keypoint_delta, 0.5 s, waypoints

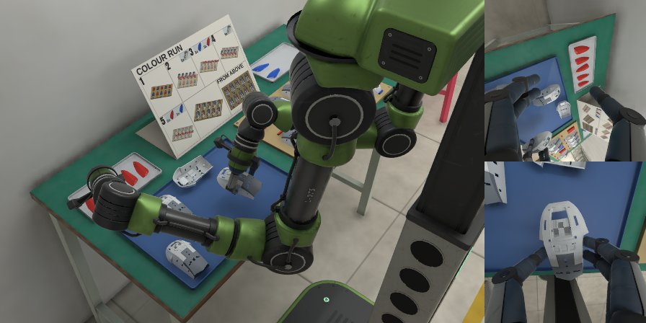R -3 957 891, -3 98 20, 50 -16 85, 49, tips 0 -33 145, 12 33 147, -12 33 147. L -310 869 753, -17 87 47, -46 -49 74, 75, tips 0 47 145, 12 -46 147, -12 -46 146. Base. Camera 1050, 0 70 71, 100 0 0

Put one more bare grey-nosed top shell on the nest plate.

R599477606467463617388413578t500513498i500488497m500488498 L500500500498498503502502497t500500500i500499500m500500500 B500500500
